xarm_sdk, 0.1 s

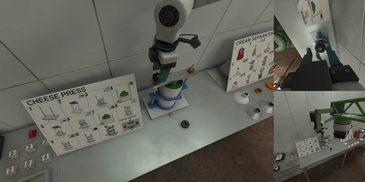R 785 -30 298, 1 0 -100, 99 -14 1, 53. Base. Camera 508 169 668, 52 -20 -83, -36 -93 0
arm.set_servo_cartesian([784.6, -29.5, 297.8, 179.5, 0.0, 82.1])
arm.set_gripper_position(480)
base.move(0.0, 0.0, 0.0)

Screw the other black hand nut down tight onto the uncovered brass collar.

arm.set_servo_cartesian([760.9, -36.3, 309.4, 180.0, -0.1, 91.6])
arm.set_gripper_position(525)
base.move(0.1, -0.1, 0.0)
